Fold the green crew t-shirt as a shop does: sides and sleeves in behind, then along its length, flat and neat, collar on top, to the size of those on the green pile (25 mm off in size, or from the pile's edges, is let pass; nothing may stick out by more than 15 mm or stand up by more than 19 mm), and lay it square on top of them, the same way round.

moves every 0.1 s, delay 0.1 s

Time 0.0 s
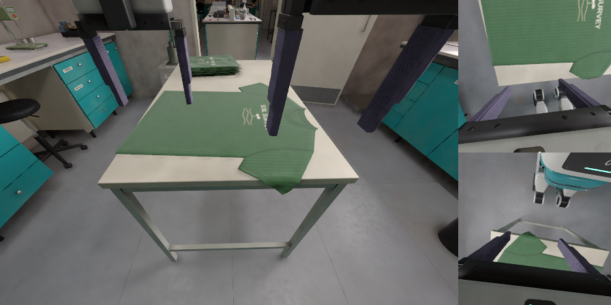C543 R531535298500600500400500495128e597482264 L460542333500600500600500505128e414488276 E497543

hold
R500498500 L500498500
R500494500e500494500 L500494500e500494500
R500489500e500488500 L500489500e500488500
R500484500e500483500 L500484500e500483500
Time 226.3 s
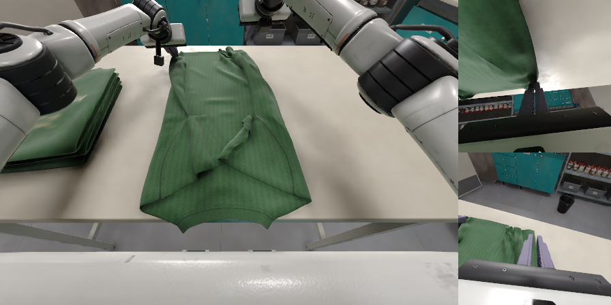C555 R518562418489567574599500515012e560534303 L446579426492566575401500489004e429532304 E500555

R491515511504499500500
R492515510503499501500
R493516509503499501492
R495516508503499500500
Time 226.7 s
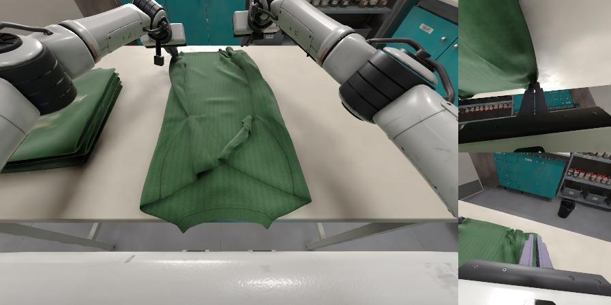C555 R514570423487562578599500516000e553538303 L446579426492566575401500489004e429532304 E500555

R496514507502499500500
R497512505
R498509503501500500500
R499505502
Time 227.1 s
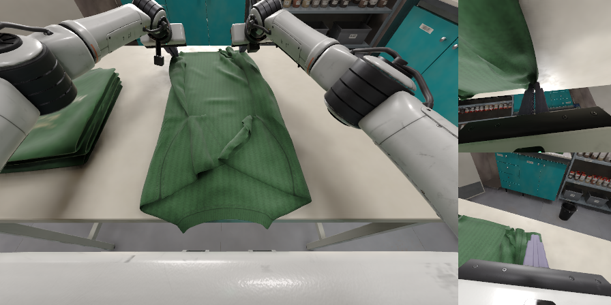C555 R513575426486560579599500517000e549539302 L446579426492566575401500489004e429532304 E500555

hold
hold
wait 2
R500502500
R500504500
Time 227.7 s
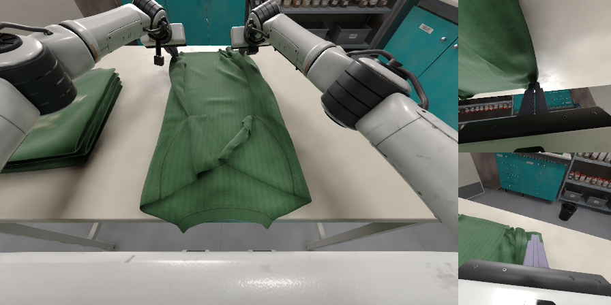C555 R512576426487559579599499517000e549539302 L446579426492566575401500489004e429532304 E500555

R500505501
R500504501
R500503500
R501503500
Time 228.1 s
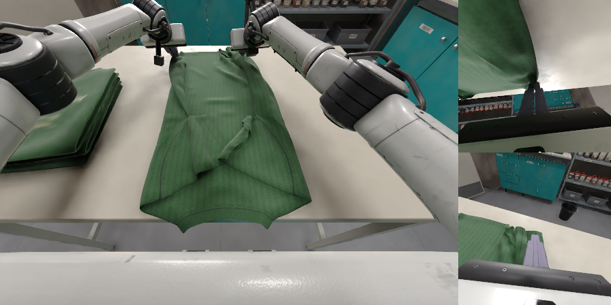C555 R512577426486559579599499517000e549540302 L446579426492566575401500489004e429532304 E500555

R500503500
R500503501
R501503501
R503502500
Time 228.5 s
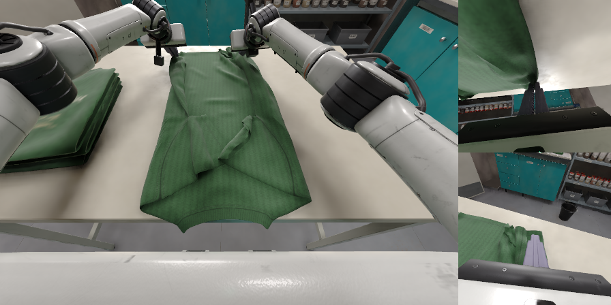C555 R512578426486559580599499517000e549540302 L446579426492566575401500489004e429532304 E500555

R506502501
R507503501
R508502501
R509502501
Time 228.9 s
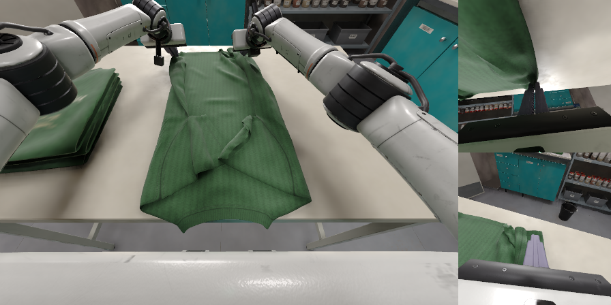C555 R514578426486559580598499517000e551541303 L446579426492566575401500489004e429532304 E500555

R508503501
R507502501
R508502501
R508503501
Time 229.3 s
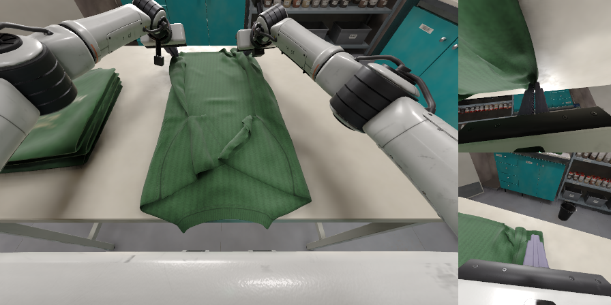C555 R517578426486559580599499517000e554541303 L446579426492566575401500489004e429532304 E500555

R507503501
R508502502
R509502502
R508502501
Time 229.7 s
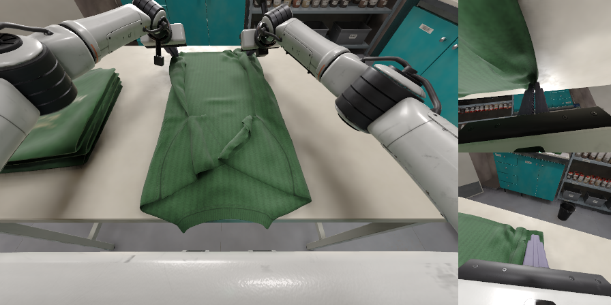C555 R521578427486559580598499517000e557542303 L446579426492566575401500489004e429532304 E500555

R506502501
R504502501
hold
hold
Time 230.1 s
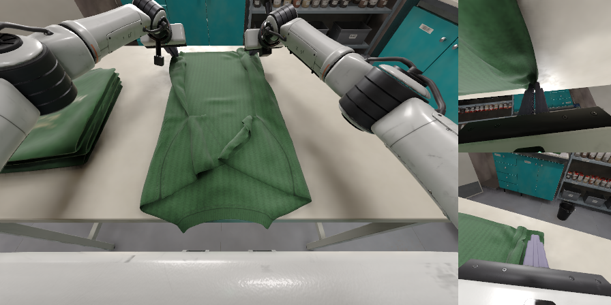C555 R523578427486559579598500517000e558542303 L446579426492566575401500489004e429532304 E500555

hold
L503501500499501500500
L505497500499503501500
L509491502500504501500
R501502500 L511485503501504500500
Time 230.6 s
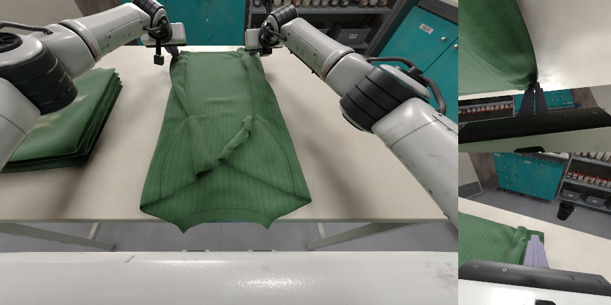C555 R523578427486559579598500517000e558542303 L448578426494567574400499492004e430531304 E500555

L513484503502504500500
L515484502502504500500
L518483503502505500500
L519483503502505500500
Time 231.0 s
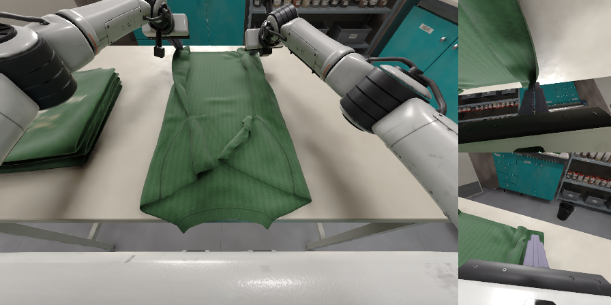C555 R523578427486559579598500517000e558542303 L454570427499565576400500498004e432528304 E500555

L519487503502505500500
L519491503503505500500
L519499503503505500500
L518508503502504500500
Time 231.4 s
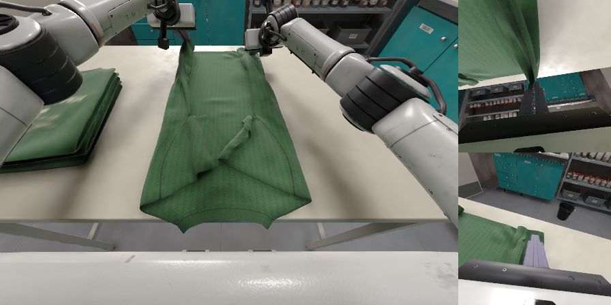C555 R523578427486559580598500517000e558542303 L462565428504562579400500506004e435528304 E500555

L517515503502504500500
L516517503502503500500
L513515502502502500500
L511512501502502500500
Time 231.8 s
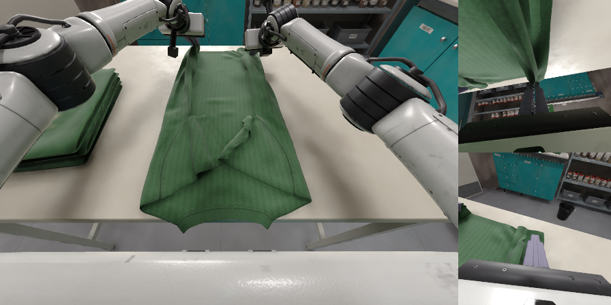C555 R523578427486559579598500517000e558542303 L470571429508560580401500510004e438532304 E500555

L509510501
L507508501501501500500
L505506501
L503505501500501500500
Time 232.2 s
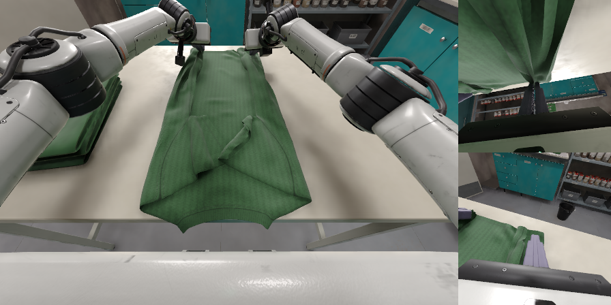C555 R523578427486559580598500517000e558542303 L473575429510558581401500512004e440534304 E500555

hold
hold
hold
R501500500 L503498500500500500510
R501497500500500501510 L507496500501499500520
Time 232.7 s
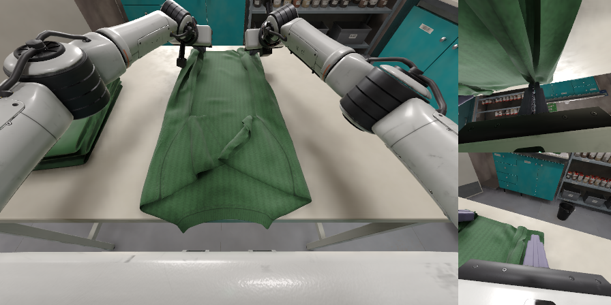C555 R523578427486559579598500517000e558542303 L474576429510558581401500513004e441534304 E500555

R501493500500500501507 L510497500
R500489499499500500508 L511499500
R499486497 L511499499501501499500
R500486496499500500508 L513499498501502499500
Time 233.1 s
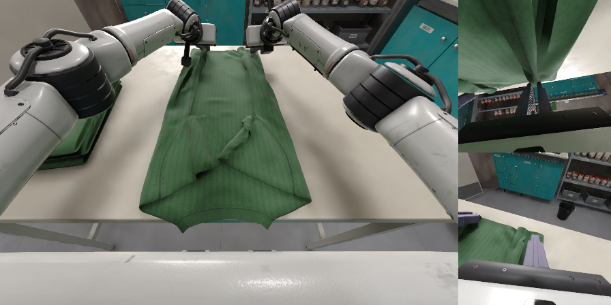C555 R524574426486560579599500517004e560540303 L478575429510557582401500512024e444534304 E500555

R502486495 L514499499501503500500
R502485494499500500506 L516499499501503500500
R504485492497501500500 L513498498500502500500
R505484489495502500504 L511495497499502500500
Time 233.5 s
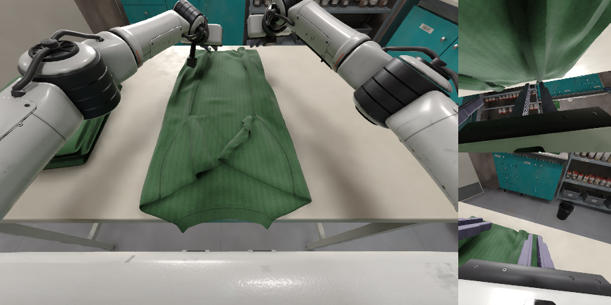C555 R524568424486561578599500517012e563538303 L485574428513556582401500516024e446534304 E500555

R508484486494503500500 L508486494498501500500
R508485484494503500500 L505480492497501501500
R508487482493504499500 L499481492496500501500
R508489481492505499505 L495487491495500501500
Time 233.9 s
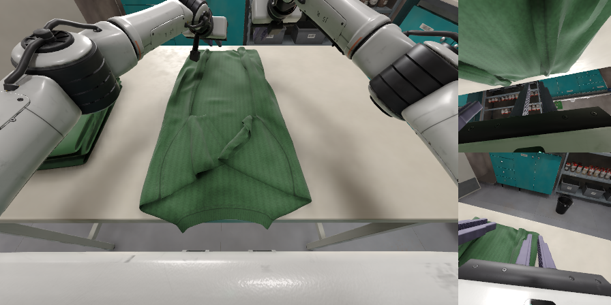C555 R528561417490568573599502512016e567533303 L488568426514559580402500517024e446529304 E500555

R506493481492505500500 L490485486494500501500
R505495480492504501500 L487481480492499501503
R504497479493504500500 L486480477491499501500
R504498479493505500505 L487484476490499501504
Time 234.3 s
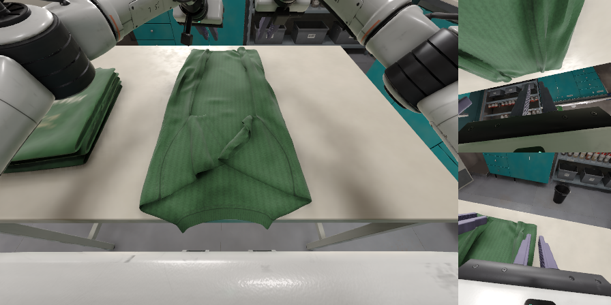C555 R530558408495576565600503505021e570530302 L483560419512567574401500516025e437522303 E500555

R503500479492505500500 L487491476490499501500
R503499478492505501500 L488496475491499501500
R503499477493505501500 L489499474491499502500
R503499476493505501504 L490500474491499502503
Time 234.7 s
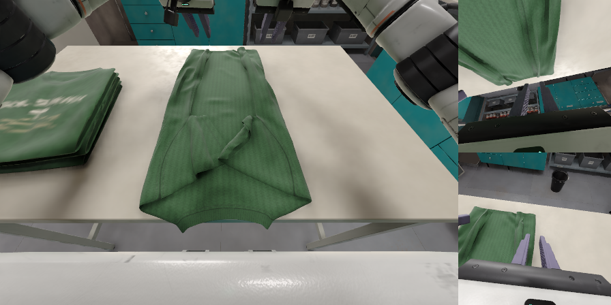C555 R532557399499582557600504497026e572528302 L477556408510576564401500515028e430517302 E500555

R502500475492505501500 L490500474491499501500
R502500474491505501500 L490501474491499501500
R502499473492505501500 L490500473491499501500
R502499472492506501503 L491500472491499501500
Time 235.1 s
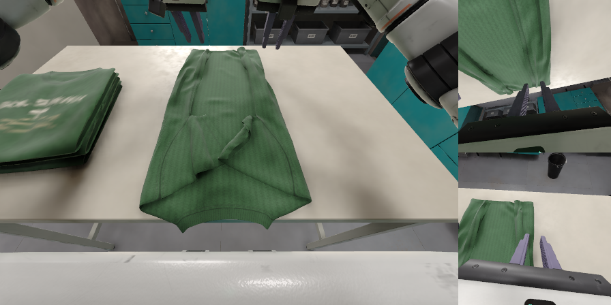C555 R532557387501588547599505488030e575528301 L473556396507584554401500513031e423514300 E500555

R501500471491506501500 L491500472492499501500
R501500471491506501500 L492501473492499501503
R501499470492506501500 L492500472492498501500
R501499469492506502503e508495498 L493500471492498501504
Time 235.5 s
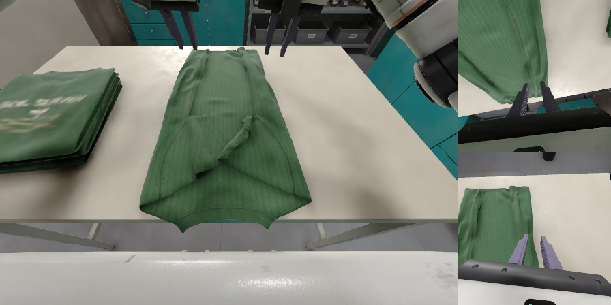C555 R533557374503593536598505478033e577527300 L469556384505590543401500512031e417512298 E500555

R501500471492506502500e509492497 L493500472492498500500
R501500476493506501500e507490497 L495501473492499500500
R500500482495504501500e505492498 L496500478494499501500
R500500487496502501500e503494499 L497500485496499501500
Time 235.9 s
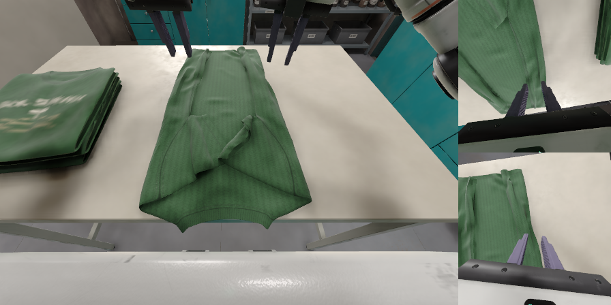C555 R533556362504596526595505469036e581524299 L466556371503594533400500509035e412511297 E500555

R500501494e502497499 L499501493
L500501498
L500501499499500500500
R500500500 L500500500
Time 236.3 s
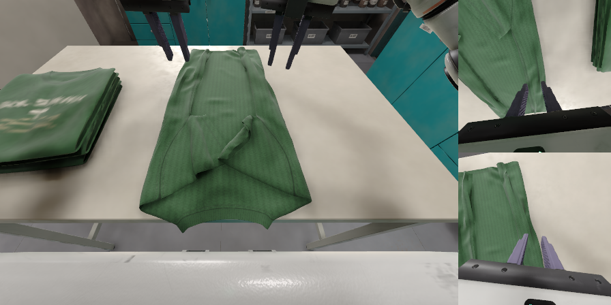C555 R533557360503597524595504468036e581523299 L465556368503595531400500509035e412511296 E500555

hold
hold
hold
R500501500e500499500 Le499497499
Re501497500 L500501500e498495500
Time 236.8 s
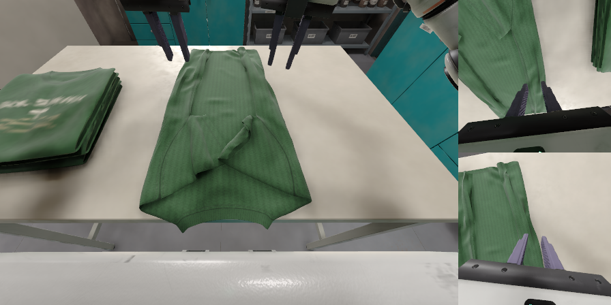C555 R533557360503597524595504468036e581523299 L465556369503595531400500509035e412510296 E500555

Re502496500 Le497495500
Re502496500 L500501500e497495501
R500501500e502496500 Le497494501
Re503495500 Le497493500
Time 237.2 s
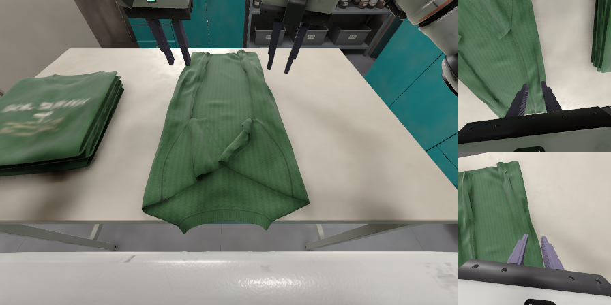C555 R533561360503597524595504468036e582525299 L465561369503595531400500509035e411512297 E500555

R500501500500501500500e503494500 Le496493500
Re503493500 L500501500e496492501
Re504492499 Le496490501
Re504491499 Le497490500
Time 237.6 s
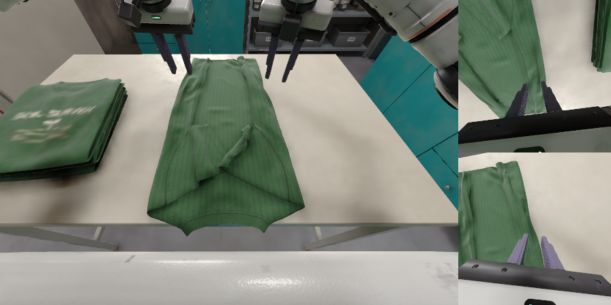C555 R533568360504597524594504467036e584529299 L465568369503595531400500509035e410515297 E500555

Re503492499 Le497490500
Re503492499 Le497490501
Re504490499 Le497488501
Re504489499 Le497488501
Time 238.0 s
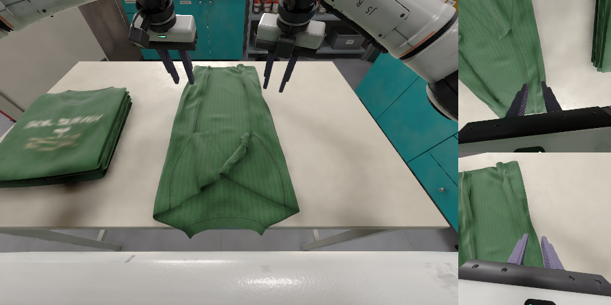C555 R533576360504597524594504467036e585533298 L465576369502595531400500509035e409519297 E500555

Re503489499 Le497488500
Re502490499 Le498489500
Re502492499 Le498491501
Re502491498 Le498490501
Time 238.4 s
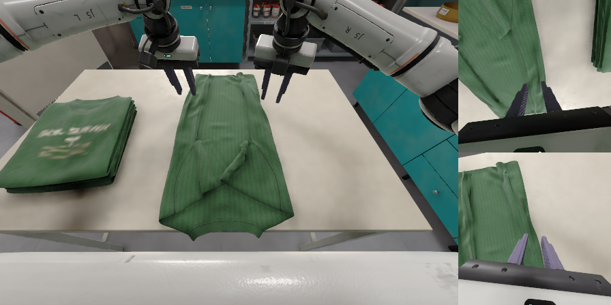C555 R533585360504597523594504468036e586538298 L465585369502595531400500509035e408523298 E500555

Re502489498 Le499488501
Re502488498 Le499488501
R500500500e502488498 L500500500e499488500
Re501489498 Le499488500
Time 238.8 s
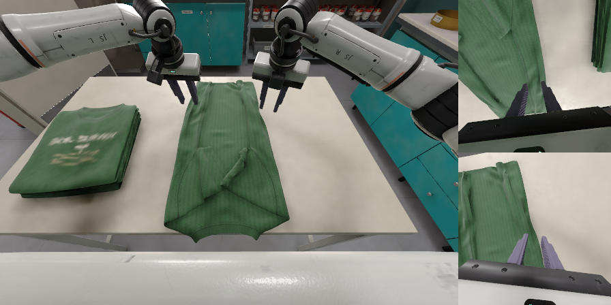C555 R533595360504597524594504467036e587543297 L465595369502595531400500509035e408527298 E500555

Re501491498 Le500490500
R500499500e501492499 Le500492500
Re500493499 L500500500e500493500
Re500494499 Le500494500
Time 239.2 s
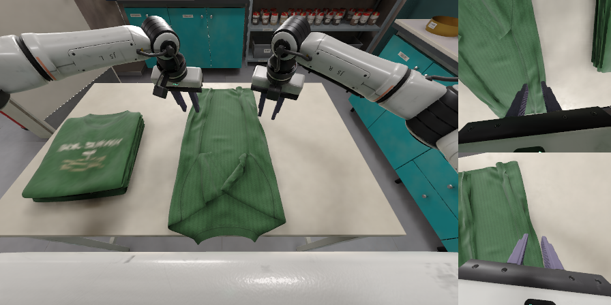C555 R533602360504597524594504467036e587546296 L465602368502595531400500509035e408530298 E500555

Re500495499 L500498500e500495500
Le500496500
R500499500
hold
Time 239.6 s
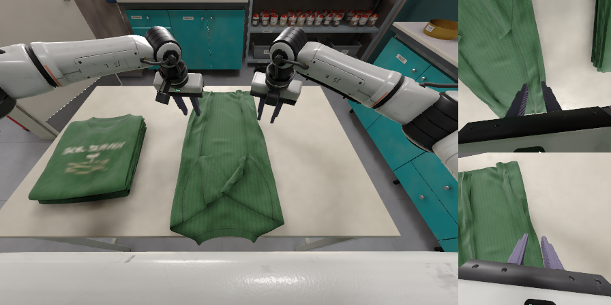C555 R533606360504597524594504467036e587548296 L465606368502595531400500509035e408533298 E500555

hold
hold
R498500495499500500500 L500499495
R495501490499501500503 L498500488499499500500
R491502483498503501500 L496501480497498500500
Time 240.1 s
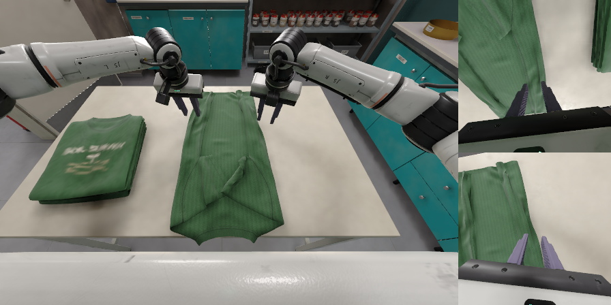C555 R532606359504597523594504467036e587549296 L465606368502595531400500509035e407533298 E500555

R488502476497504501504 L495501473495498500500
R485502470496504501500 L495501467495498500500
R483503467496505501506 L494501462494497500500
R482504465495505501500 L493502460494497500500
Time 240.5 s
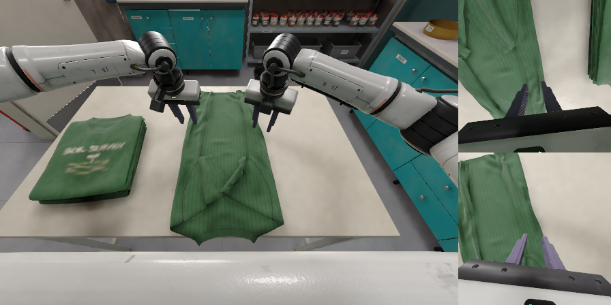C555 R526607347503598518592504461042e587551295 L463606354501597525400500505035e400532294 E500555

R483504465495505501500 L493502461494497500500
R483503466495505501500 L493502461493497500500e485495490
R483503465495505501504 L494501460493498500500
R482503465495506501500 L494501461494498500500
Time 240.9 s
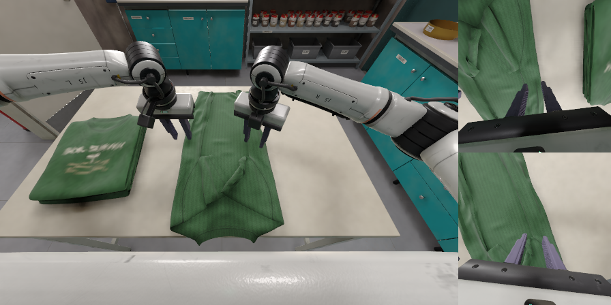C555 R518609332503599512589503454046e585554295 L460607336501599516400501500035e393531290 E500555

R482504466496506502500e493503501 L493502461494497500500
R483504466495505501500e493501502 L493502460493497500500
R483503466495505501504e491499503 L494502461493497500500
R484503469496504501500e492501502 L494501465494497500500
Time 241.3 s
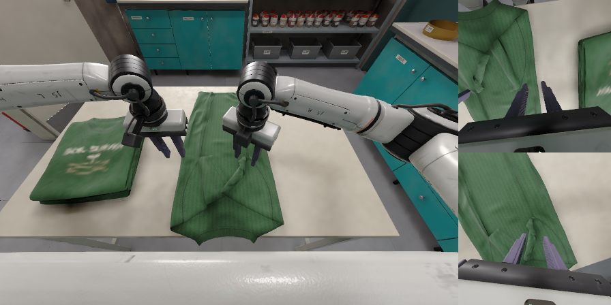C555 R510611316502600505584501446050e581555296 L457608319500600507400501496035e387531285 E500555

R487503473496503501500e492504501 L495501470495498500500
R490502480497503501500e494502501 L497501478496499500500
R494501488498502501500e497497502 L498500486497499500500
R497500495 L499500494
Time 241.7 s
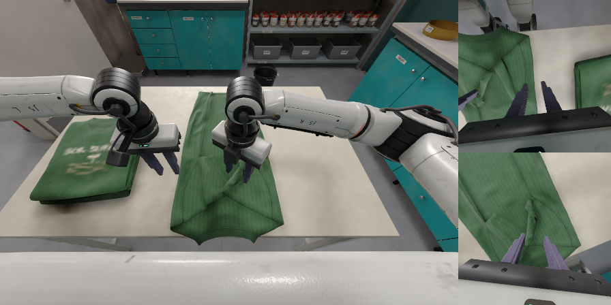C555 R505612306500600501581500442050e578556297 L455609307500600501400501493035e384532282 E500555

hold
L500500500
R500500500 L500500500
R500501499
R498503498
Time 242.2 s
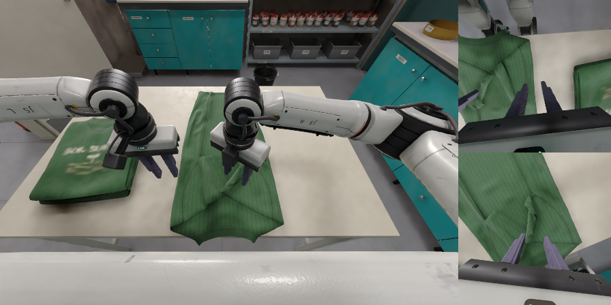C555 R504612305500600500581500442050e578556297 L454608306500600500400500493035e383531282 E500555

R496507497
R494511495500499500500
R492514493500498500497
R492516493500498500500
